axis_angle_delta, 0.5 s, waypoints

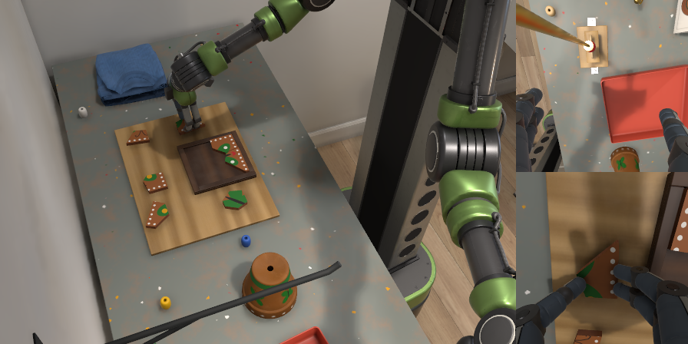R 408 -299 44, 0 0 -100, -5 100 0, 30, tips 0 -27 145, 12 21 147, -12 20 147. L 415 632 258, 1 -1 -100, 96 -27 2, 126, tips 0 75 145, 12 -74 147, -12 -74 147. Base. Camera 756 754 1164, -30 -56 -77, -88 47 0

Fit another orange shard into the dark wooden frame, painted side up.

right position: -1.2 10.2 2.2; rotation: -0.14 0.00 -0.99 0.9; gripper: 1.6; thumb: 0.0 1.7 -0.5; index: 0.0 -1.5 -0.5; middle: 0.0 -1.4 -0.5
left position: 0.1 0.0 -0.1
